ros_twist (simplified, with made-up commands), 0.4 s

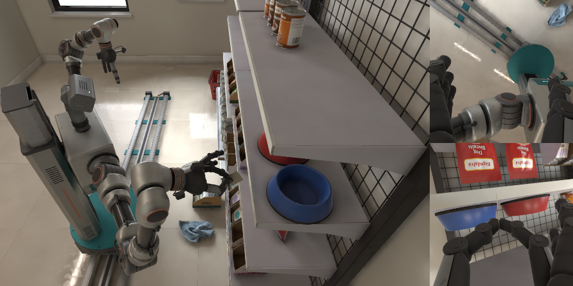R 352 -680 1043, 91 -13 -39, 19 98 11, 0, tips 0 -10 144, 23 78 145, 0 2 145, -23 78 145. L 290 300 949, 0 0 -100, 0 -100 0, 126, tips 0 76 145, 23 -74 147, 0 -74 147, -23 -74 147. Base. Camera 52 -1088 1633, 40 63 -67, 85 -53 1

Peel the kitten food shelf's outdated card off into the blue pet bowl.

right_twist: {linear: {x: 0.071, y: -0.106, z: 0.118}, angular: {x: -0.08, y: 0.22, z: -0.12}}
right_gripper: {position: 0.000}
right_thumb: {thumb_x: 0.000, thumb_y: 0.000, thumb_z: 0.000}
right_index: {index_x: 0.000, index_y: 0.000, index_z: 0.000}
right_middle: {middle_x: 0.000, middle_y: 0.000, middle_z: 0.000}
right_ring: {ring_x: 0.000, ring_y: 0.000, ring_z: 0.000}
left_twist: {linear: {x: 0.000, y: 0.000, z: 0.000}, angular: {x: 0.00, y: 0.00, z: 0.00}}
left_gripper: {position: 0.126}
left_thumb: {thumb_x: 0.000, thumb_y: 0.000, thumb_z: 0.000}
left_index: {index_x: 0.000, index_y: 0.000, index_z: 0.000}
left_middle: {middle_x: 0.000, middle_y: 0.000, middle_z: 0.000}
left_ring: {ring_x: 0.000, ring_y: 0.000, ring_z: 0.000}
cmd_vel: {linear: {x: 0.000, y: 0.000}, angular: {z: 0.000}}
